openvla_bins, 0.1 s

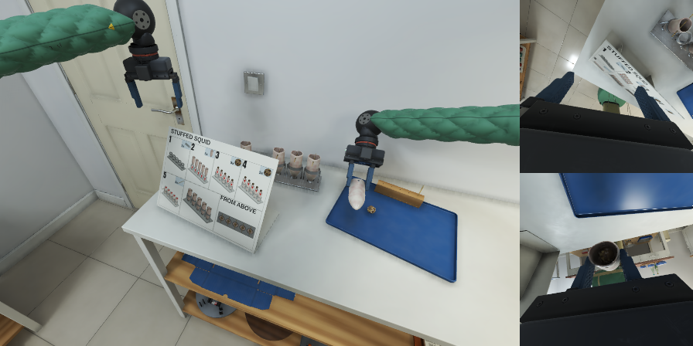R 310 38 723, -25 96 -12, 94 21 -26, 44. L -298 -208 676, 0 78 63, 100 0 0, 110. Base. Camera 641, 0 -77 -63

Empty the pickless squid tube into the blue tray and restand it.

119 119 131 142 131 124 79 128 128 127 128 128 128 255 128 128 128
